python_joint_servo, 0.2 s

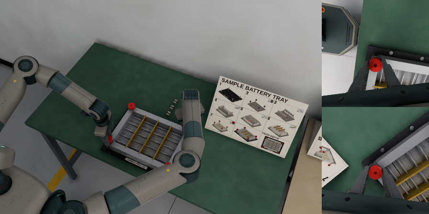R joints 87 41 -90 67 -91 87 -18, 737 -382 86, 0 0 -100, -69 72 0, 37. L joints 102 8 -111 104 -83 69 21, 514 -50 87, 0 0 -100, 95 31 0, 37. Torso joints 672. Base. Camera -57 -667 1455, 51 28 -81, 44 -90 -3
right.servo_j([1.515, 0.717, -1.576, 1.162, -1.595, 1.510, -0.316])
right.gripper.move(0.037)
left.servo_j([1.783, 0.136, -1.936, 1.822, -1.447, 1.197, 0.372])
left.gripper.move(0.037)
torso.move(0.672)
base.move(0.000, 0.000, 0.000)

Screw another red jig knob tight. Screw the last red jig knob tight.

right.servo_j([1.510, 0.716, -1.568, 1.162, -1.600, 1.514, 0.312])
right.gripper.move(0.027)
left.servo_j([1.756, 0.145, -1.902, 1.820, -1.466, 1.232, -0.253])
left.gripper.move(0.027)
